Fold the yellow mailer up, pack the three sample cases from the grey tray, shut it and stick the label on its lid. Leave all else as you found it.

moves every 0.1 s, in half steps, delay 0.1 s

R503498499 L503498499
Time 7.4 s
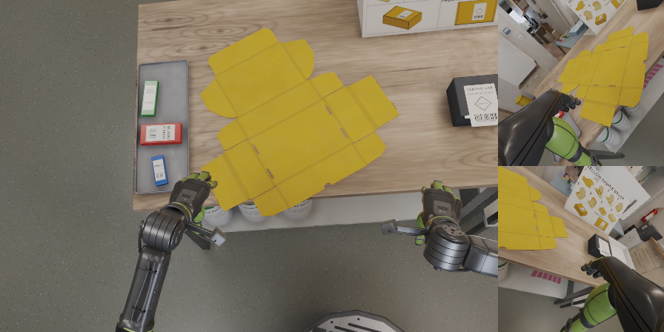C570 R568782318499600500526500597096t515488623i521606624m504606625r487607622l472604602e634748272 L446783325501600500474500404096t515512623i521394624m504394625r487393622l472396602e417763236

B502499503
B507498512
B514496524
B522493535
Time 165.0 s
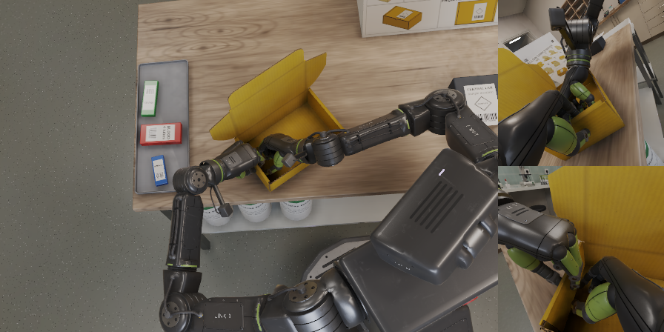C570 R476822363450580467446501584011t513529624i515565625m507544575r490540566l479539560e587788381 L473814359526595519423532445000t516464622i516445624m507454563r490457556l478458551e437784265

R488492486t506501500i500502500 L516498505
Rt503506499i501495499m500500498r500500499l500500499
Rt503512497i502489497m500500497r500500497l501500497
Rt504519495i503483495m500500497
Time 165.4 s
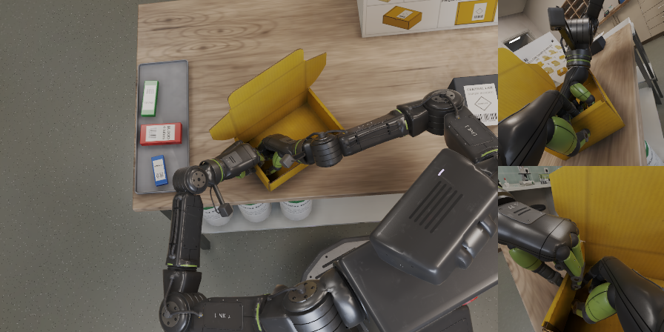C570 R475822363450580467446501584007t512531623i515563625m507544573r490540565l479539559e586788381 L473814359526595519423532445000t517464622i517445623m507454563r490457556l478458551e437784265

R492492486m500500497r500500497l501501497
Rt504505499i501491498m500500497r500500497l501500497 Lt503472486i505525486
Rt503495502i501497499m500500497r500500497l500500498 L510502506t501476490i504521489
Rt503491503i500501500m500500497r500500497l500500498 L509504505500500500500t499480492i504518491
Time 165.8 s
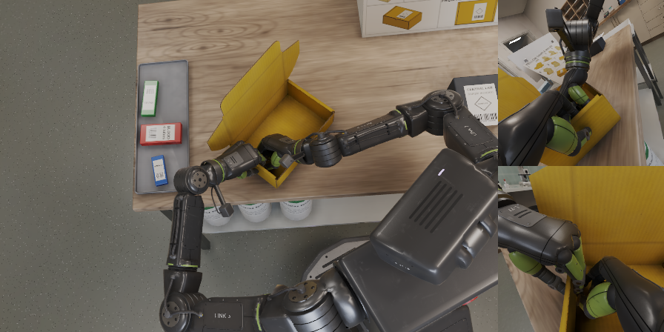C570 R475822363450580467446501584000t512545620i516557624m507544569r490540561l479539555e586788381 L474814359527594519423533445000t521463621i517445624m507455562r490457556l478458551e437784265

Rt503489504i499502501m500500497l500501498 L509506505499500502500t498482493i503516492
Rt503488504i499503501r500501499l500501499 L509510505498500503500t497484494i503514493
Rt504488504i500504501m499500500r499502500l500501500 L509512505498500503500t497485495i503513494
Rt504487504m499500502r499501502l500500502 L509516505496502502500t496486496i502513495
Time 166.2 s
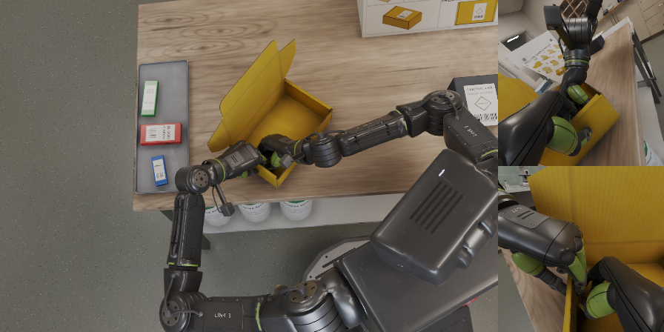C570 R475821363450580467446500584000t511544620i516560624m507544566r490541559l479540553e585788381 L474814359524595518422530445000t521463621i517444624m507454561r490457556l478458551e437784266

Rm500499503 L509518505496502502500t497487496i502514494
Ri499502500m500499503r500500503l500499502 L509522505496500502500
Rt505487504l501499502 L509524505496500502500i502513494
Rt504485505i499503501m500500502r500500502l500500502 L509526505496500502500t496488496
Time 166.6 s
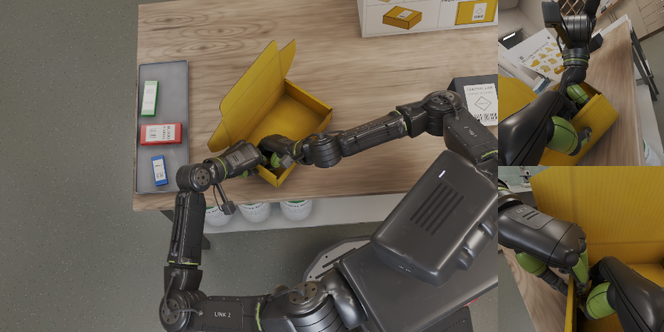C570 R474821363450580467446500584000t510543620i515562625m506543570r490541562l478540556e585788381 L474815359522596516422528444000t521463622i517445624m507454561r490457556l478458551e437783267

Rt506483505m500500502r500500502l500500502 L509528505496500502500i501512495
Rt507480505m500500502r500500502l500500502
Rt508479505m500500502r500500502
Rt510477505m500500502r500500502l501500501
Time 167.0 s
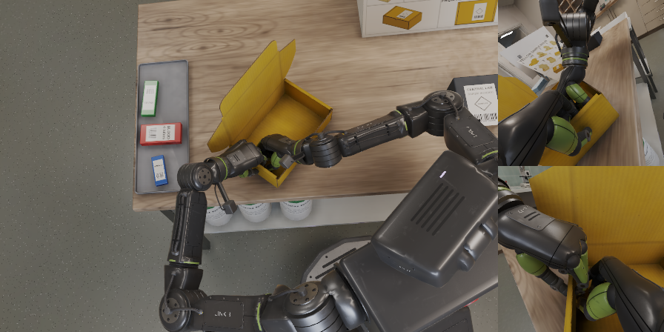C570 R475821363449580468446500584000t510539621i515565626m506543572r490541565l478539559e585788381 L474815359521597516421526444000t521464622i517446623m507454560r490457556l478458551e437783268

Rt511476505l501500501
Rt512476505m500501501
Rt513475505
Rt514475504
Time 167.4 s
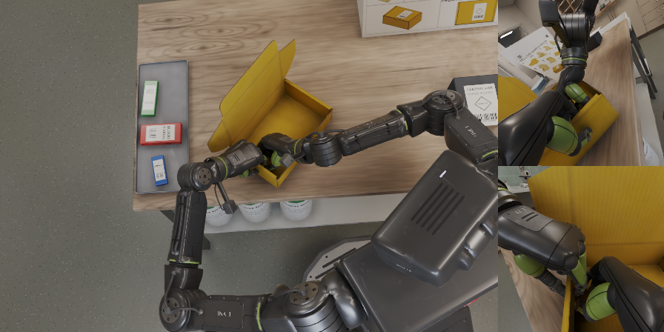C570 R475821364449580468446499584005t510534623i515565626m507544574r490541566l479539559e586787381 L474815359521597516421526444000t521464622i517446623m507454560r490457556l478458551e437783268

R500500500500500500500t515475503 L502500501500500500500
Rt516474503
Rt515480501
Rt512486500 L505502503
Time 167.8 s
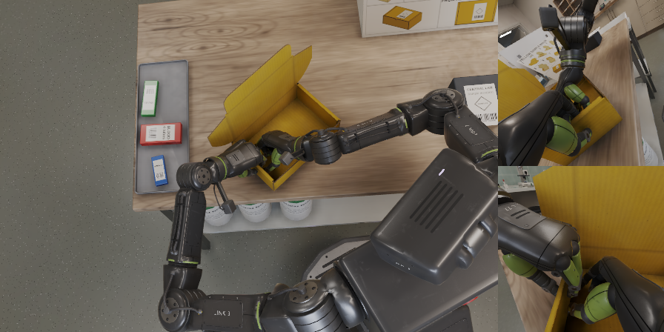C570 R475821366450581469446499584021t516519626i515565626m507544574r490541566l479539559e586787381 L473814359521597515421526444000t519465622i517446623m507454562r490457556l478458551e437783267

Rt511491500 Lt499486496i502510496
Rt510495500 Lt499488497i501508497
Rt510497500 L505506503t499490497i501506497
Rt510499500 L507510504t499491498i501505498
Rt509501500 L507514504t499492498i501504498
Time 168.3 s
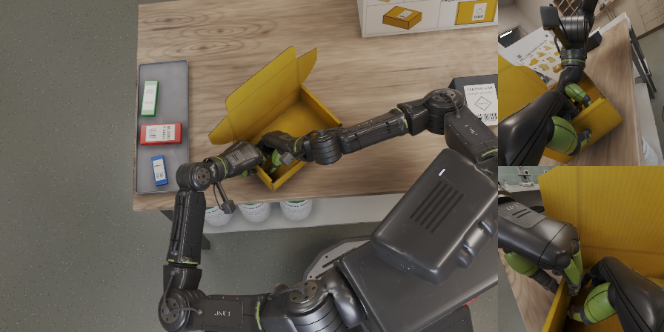C570 R475821365450581469446499584021t516519626i515565626m507544574r490541566l479539559e586787381 L473814359521597516421526444000t519465622i517446623m507454562r490457556l478458551e437783267

Rt509502500 L505518503t499493498
Rt509503500 L505520503t497493498
Rt509505500 L505524503
Rt509506499 L506526501i500503499
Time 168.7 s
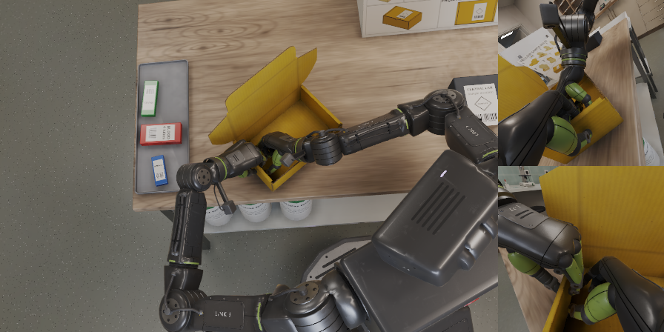C570 R475821364450581468446499584018t516521626i515565626m507544574r490541566l479539559e586787381 L473815359521596517421526444002t519467623i517446623m507454561r490457556l478458551e437783267

Rt509507499 L504528500t497493498
Rt509507499 L504530500
R495496497t508508499
Rt508509498 Li500502499
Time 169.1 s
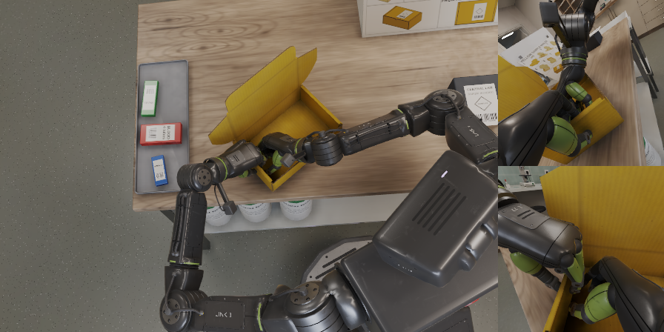C570 R476821364450581468446499584016t515524625i515565626m507544574r490541566l479539559e586787381 L474815359520596517421527444002t519467623i517447623m507454561r490457556l478458551e437783267

Rt508509498
Rt508508498
L504530500495500501500t498485496i501508497
L504532500492500505500t499484495i502509496
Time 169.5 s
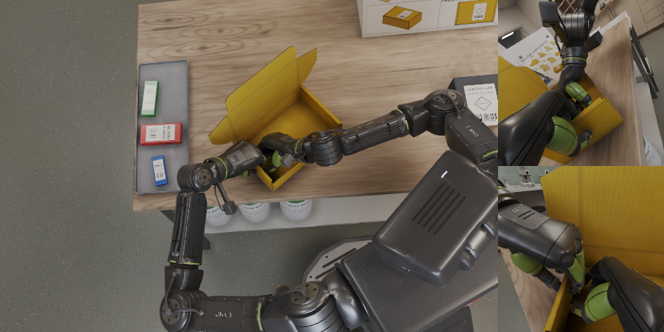C570 R475821364450581468446499584010t516529624i515565626m507544574r490541566l479539559e586787381 L473815359520597517421526444002t519467623i517447622m507454561r490457556l478458551e437783267

Rt506505499 L503532502491500507500
L503534502490500506500
Rt506503500 L503536502490500506500i501509496
Rt506502500 L503536502490502506500
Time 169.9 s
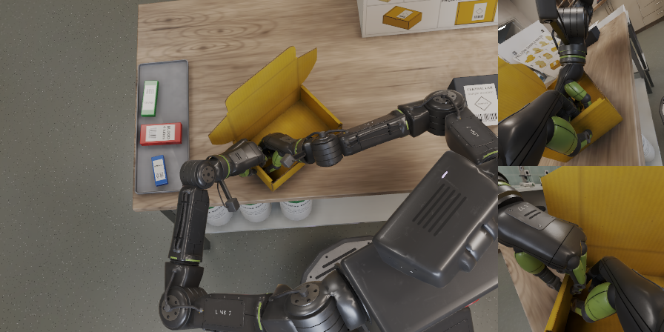C570 R475821364450581468446499584008t516531624i515565626m507544574r490541566l479539559e586787381 L474815359514598513420519443001t519466623i517447622m507454560r490457556l478458551e436782270

hold
Rt506501500
L504536500496500500500
Rt505500500
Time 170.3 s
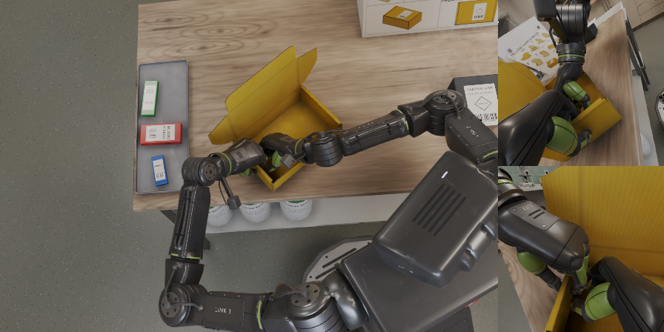C570 R475821364450581468446499584008t516531624i515565626m507544574r490541566l479539559e586787381 L474815359513599511420516443000t519466623i517447622m507454559r490457556l478458551e436782271

hold
Rt505499500
hold
hold
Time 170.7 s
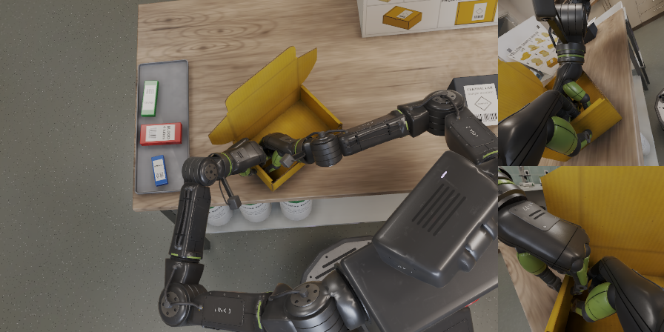C570 R475821364450581469446499584009t515530624i515565626m507544574r490541566l479539559e586787381 L474815360512599511419516443001t519466623i517447622m507454559r490457556l478458551e436782271

hold
Rt505499501
hold
R497496498t505498501
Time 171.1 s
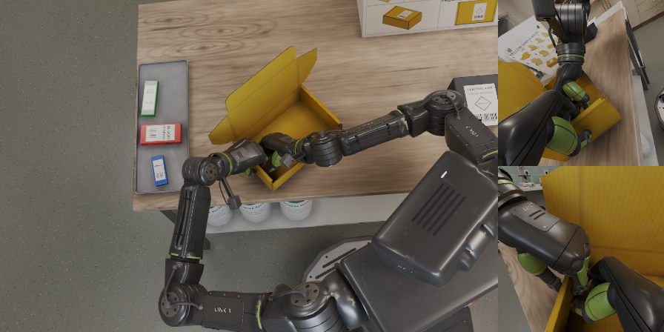C570 R475821364450581469446499584009t515530624i515565626m507544574r490541566l479539559e586787381 L474815360512599511419516443001t519466623i517447622m507454559r490457556l478458551e436782271

R495496497t505498500 L503536499
R493498496
R494498494t506497500 L503538499
R494498494
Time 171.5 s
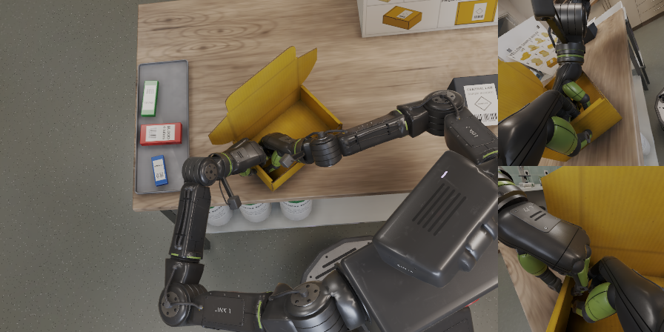C570 R475821364450581469446499584009t514530624i515565626m507544574r490541566l479539559e585787381 L474816360512599511419516443001t519467623i517447622m507454559r490457556l478458551e436782271

R492498493t506497501 L503540499
hold
hold
R495498497497498501500t507495502i500501500
R503498502496490502500t508490501i500505500 L503536499
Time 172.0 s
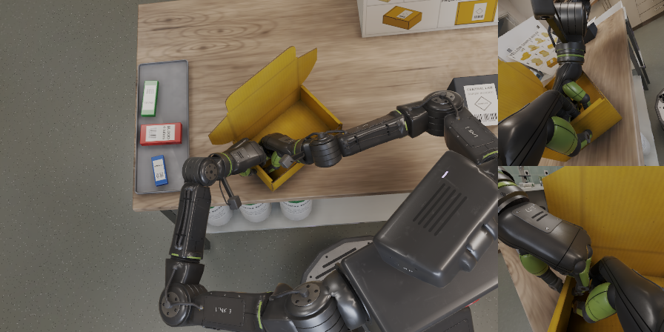C570 R475821364450581468446499584009t513531624i515565626m507544574r490541566l479539559e585787381 L474816360512599511419516443001t519467623i517447622m507454559r490457556l478458551e436782271

R511496509496482502500t508488501 L503532499
R520492517496480502500t506489501 L503530499
R528488528497484501500 L504526500
R533482538t496501500 L503522502
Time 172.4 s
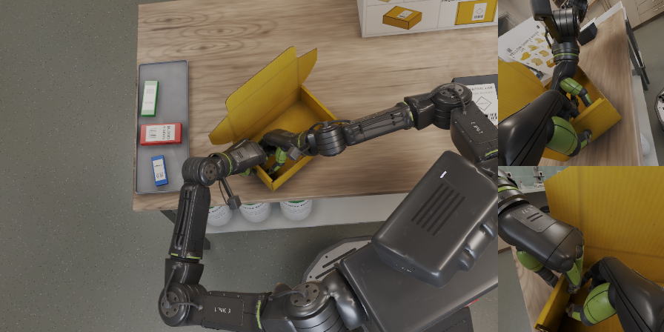C570 R479819366454579460435500576023t521519625i515570626m507544574r490541566l479539559e591783385 L474815359512599510419516443001t519466623i517447622m507454560r490457556l478458551e436782271

R538474546500496500500t495505500e542464523 L503518502
R542452546t496505499e545452527 L503516502
R546430544t498503499e547446526 L505512503
R552424542496500502500e558448520 L505508503
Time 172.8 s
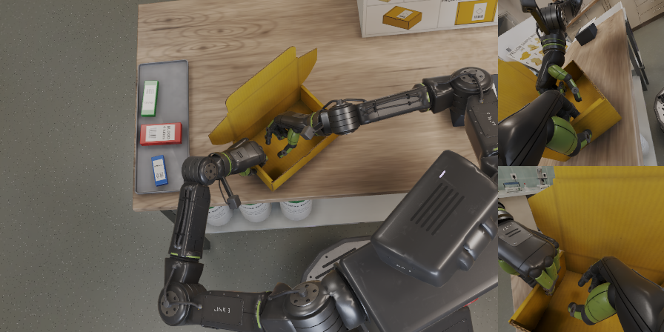C570 R487809376454579460434500575018t516523624i515570626m507544574r490541566l479539559e601773390 L474815360513599510419516443001t518466623i517447623m507454560r490457556l478458551e436782271

R559428542495500504500e566450514 L505506503
R569438541494502506500e576456505 L505502503
R572446543492502509500 L507500504498502499500t499484495i502512495
R578464549491506511500 L510500506500506500500
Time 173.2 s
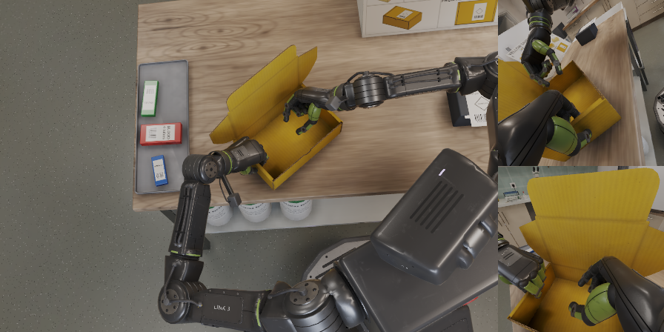C570 R501795385450575457435500576018t515524624i515570626m507544574r490541566l479539559e618764392 L474815360513599509419516443000t518465623i517446623m507454561r490457556l478458551e436782272

R584480554490508513500 L514502508500510500500
R587488556489510514500 L514502508500510500500
R585488557489510514500 L513502510500510500500
R583488556489510514500 L513502510500510500500i503514494
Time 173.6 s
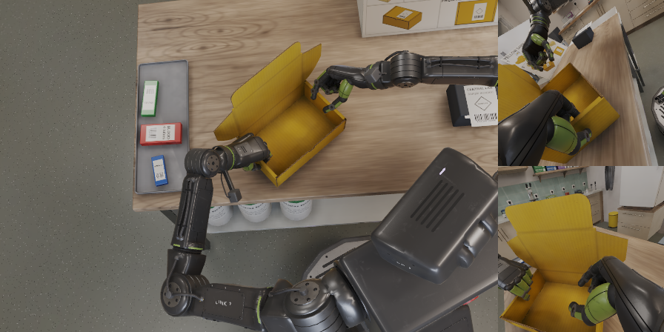C570 R519791397439566456441500581018t515524624i515570626m507544574r490541566l479539559e638761385 L477815363514599508415516449000t518464623i516445623m507454562r490457556l478458551e438783276

R582488558490510513500 L513502510500512500500
R583488556490510513500 L511502509500512500500
R585486557489510514500 L511502509500510500500
R583488556489510514500 L513502510498510499500
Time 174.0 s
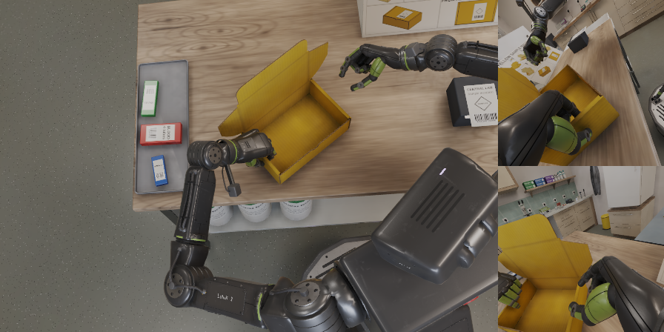C570 R537788410429556456447500585018t515524624i515570626m507544574r490541566l479539559e652758377 L479815365514599507412516456000t519465623i518445624m507454562r490457556l478458551e439783281

R576488552490510513500 L513500510500510500500
R547492530495506509500 L507502504499508502500
hold
hold
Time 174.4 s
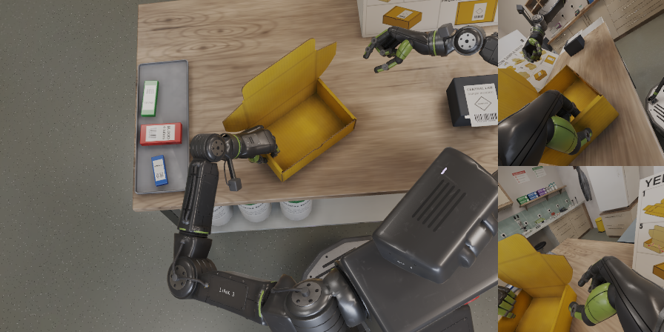C570 R548786418424549458452500588018t515524624i515570626m507544574r490541566l479539559e657758372 L481815366514599506409515461000t520464623i518445624m507455562r490457556l478458551e440783284

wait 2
R499498497
hold
R498500496
hold
R498498496
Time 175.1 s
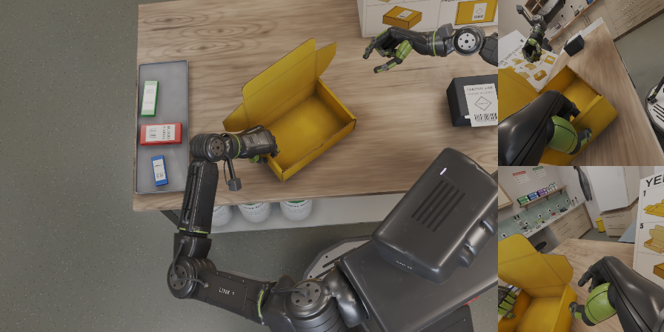C570 R548787418424549458451500587018t515524624i515570626m507544574r490541566l479539559e657758372 L480815366514599506409516461000t520464623i518445624m507454562r490457556l478458551e440783284

hold
Lt497486495i501515493
R494500487504498493500t500504500i500495500
R485502470513496482500
R479502457520496475500t500504500
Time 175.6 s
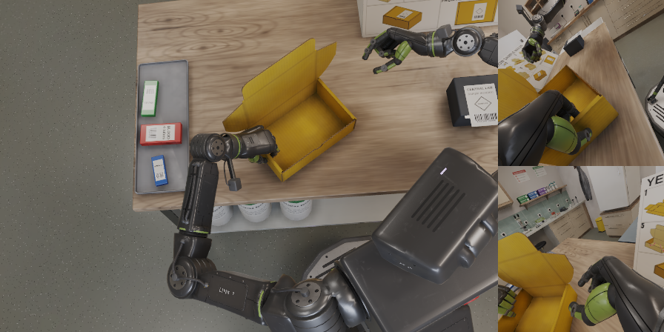C570 R547787416426553458451500587015t515526624i515567626m507544574r490541566l479539559e657757373 L481815366514599506409515461000t519464623i516445623m507454562r490457556l478458551e440783284

R476502453524494472500i500496499e493474512
R476502453524494472500t500508498i501490497m500500499r500500498l500500499
R476502453522496471500t500502499i500497499m500499500r500499500l500499500
R476504453522496471500t500499501i500503501m500500501
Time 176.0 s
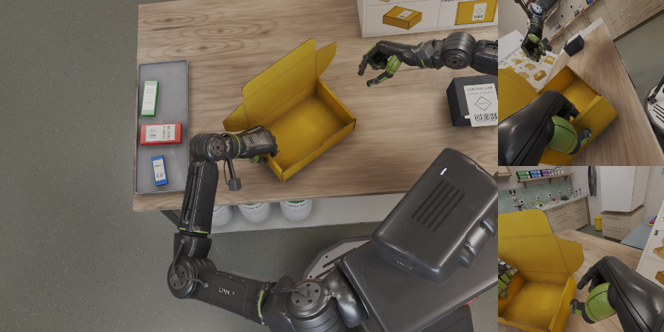C570 R542789406441573466447496585005t515532623i516559624m507544573r490541565l479539559e654753376 L481815366514599506409515461000t519464623i516445623m507454562r490457556l478458551e440783284

R475506455524496472500i499506502r500500501l500500501
R475506455524496472500
R475504455522494471500
R472508453522496471500
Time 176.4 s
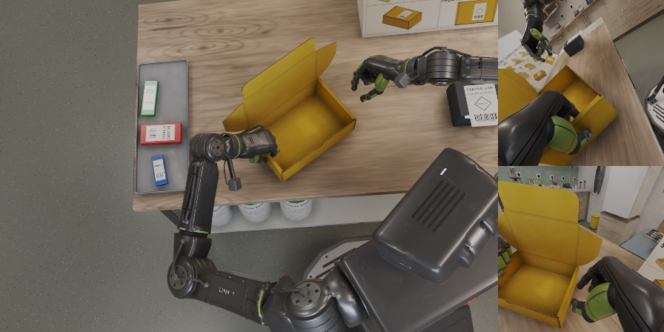C570 R538791397459589478443494582010t515529625i515564626m507544575r490540566l478539560e646754382 L481815366514599506409515461000t519464623i516445623m507454562r490457556l478458551e440783284

R464514451522498471500
R458518449524498472500
R458520449522500471500e390506544
R461522451521500473500e386504535
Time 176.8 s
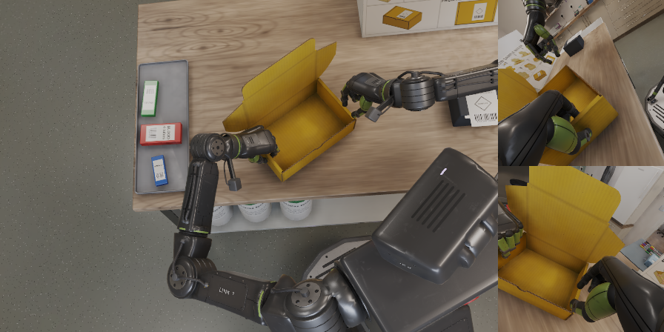C570 R531795388480598493441493580011t515529625i515564626m507544575r490540566l478539560e626756391 L481815366514599506409515461000t519464623i516445623m507454562r490457556l478458551e440783284

R464524455520500475500e390506525
R475532467513500482500e417510511 L500502500
R490540485507500492500
R500544496
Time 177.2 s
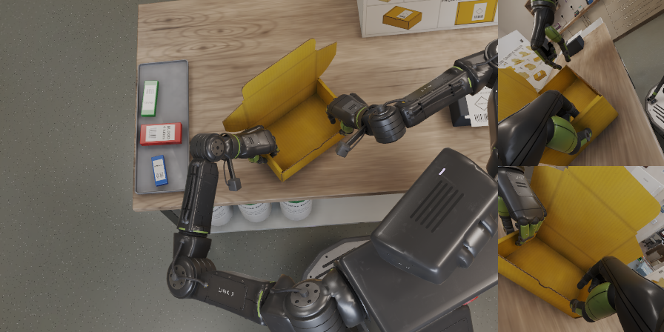C570 R524802380496600505440493580011t515529625i515564626m507544575r490540566l478539560e609759394 L480815366515599506409516461000t519464623i516445623m507454562r490457556l478458551e440784284

R503546499
R503536499
R503516499
Lt497487495i503515493
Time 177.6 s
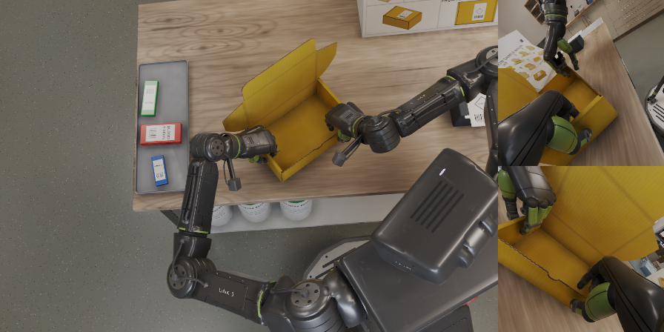C570 R524811380496600506440493580011t515529625i515564626m507544575r490540566l478539560e610763393 L480815366514599506409516461000t519464623i516445623m507454562r490457556l478458551e440784284

R501498498
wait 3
R502498501
hold
hold
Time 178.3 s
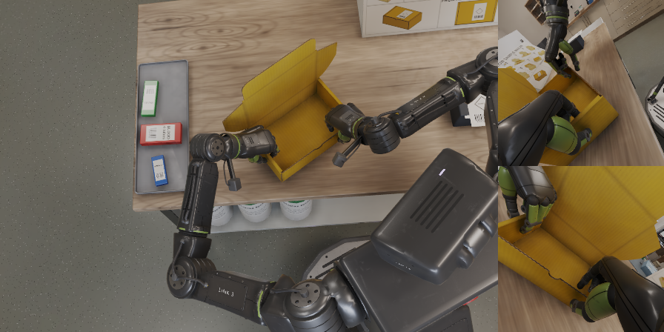C570 R525811380496600506440493580011t515529625i515564626m507544575r490540566l478539560e610763393 L480815366514599506409516461000t519465623i517445623m507454562r490457556l478458551e440784284

hold
Rt500507500i501494500
hold
Rt500507500i501493500
Rt500506500i501494500
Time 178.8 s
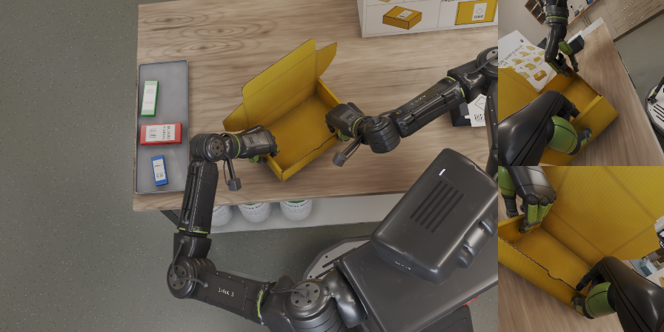C570 R525811380496600506440493580002t515534625i516559626m507544575r490540566l478539560e610763393 L480815366514599506409516461000t519465623i517445623m507454562r490457556l478458551e440784284

Rt500501500i501494500
Rt500502499i500494499
Rt501512496i501490496m500500499r500500499l500500499
Rt503525489i504479489m500500497r500500497l501500497
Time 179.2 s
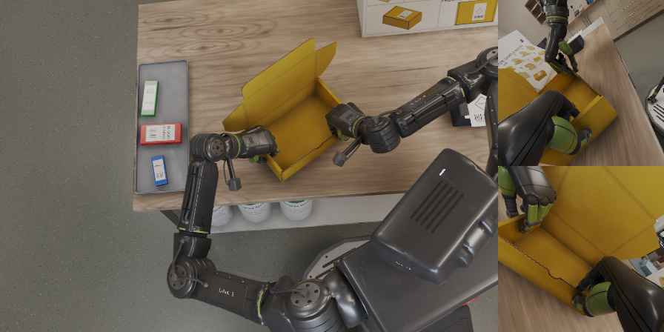C570 R525811380496600506440493580000t515537625i517551625m507544574r490540566l478539560e610763393 L480815366514599506409516461000t519465623i517445623m507454562r490457556l478458551e440784284

Rt505537481i507470480
Rt505538479i507467478m500500497r500500497l501501497
Rm500500497r500500497l501500497
Rm500500497r500500497l500500498
Ri507467478m500500497r500500497l500500498
